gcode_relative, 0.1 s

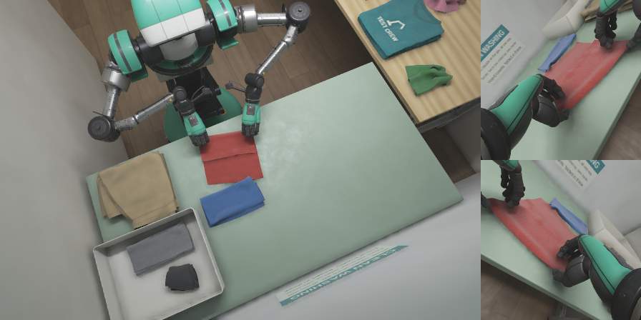R 440 -47 34, 17 1 -98, 98 5 18, 28, tips 16 28 123, 21 70 125, 4 72 125, -13 73 122, -27 76 109. L 479 141 35, 15 -10 -98, -85 49 -18, 28, tips 16 -29 123, 21 -71 125, 4 -73 125, -13 -74 122, -27 -76 109. Base. Camera 934 -54 1206, -27 9 -96, 39 92 -2

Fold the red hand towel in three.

T1 G91 G1 X0.3 Y0.1 Z-4.0 A0.0 B-0.4 C0.0 S31.5
T1 M100 (middle) 0.0 -1.4 0.1
T1 M100 (ring) 0.0 -1.4 0.0
T1 M100 (little) 0.0 -0.9 0.0
T2 G91 G1 X0.8 Y-0.3 Z-3.9 A-0.2 B-0.4 C0.0 S31.4
T2 M100 (thumb) -0.2 1.5 0.6
T2 M100 (ring) 0.0 1.0 0.0
T2 M100 (little) -0.3 1.7 0.0
